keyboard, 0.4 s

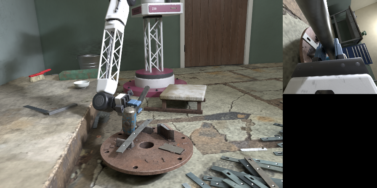R -34 343 1019, 88 0 -48, -8 -99 -14, 25. Camera 404, -1 27 96, 100 5 0

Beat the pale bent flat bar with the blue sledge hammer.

> a17 r28 w7 e1 x25
